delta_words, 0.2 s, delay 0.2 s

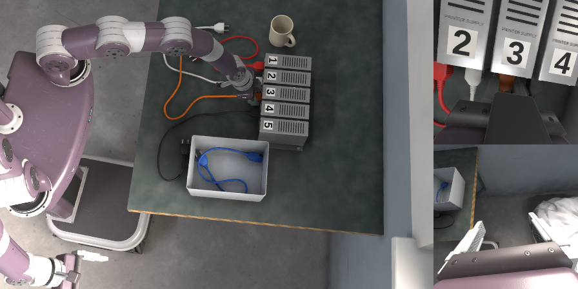R -298 1369 90, 68 73 -6, -2 -7 -100, 94. L 141 1630 718, 36 93 -4, -9 0 -100, 29. Base. Camera 1675, 0 95 32, 100 0 0

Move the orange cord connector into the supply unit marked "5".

R left 5 up 1 tipaway 0 L left 31 up 13 tipleft 1 close 29 B500500501
